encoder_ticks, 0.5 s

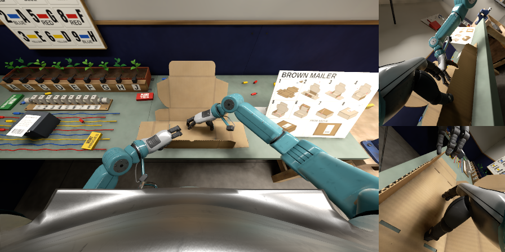R joints 37 23 -49 87 66 -66 -48, 437 -57 15, 7 2 -100, 8 100 2, 96, tips 15 -12 122, 21 105 124, 4 107 125. L joints -17 22 -19 131 41 -38 -41, 338 68 88, 49 -32 -81, -42 72 -55, 52, tips 14 -14 124, 21 -80 125, 4 -81 125. Torso joints 472. Base. Head 0 57. Camera 92 0 566, 54 0 -84, 0 -100 0
2472,2313,1491,3038,2794,1301,1498,96,15,-12,122,21,105,124,4,107,125,1859,2302,1830,3537,2520,1621,1579,52,14,-14,124,21,-80,125,4,-81,125,472,0,0,2048,2049,2699

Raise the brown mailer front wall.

2474,2304,1480,3015,2792,1297,1486,96,15,-8,123,21,106,124,7,110,126,1924,2154,1859,3508,2323,1442,1821,53,12,-12,124,21,-80,125,4,-80,125,471,0,0,2048,2049,2699
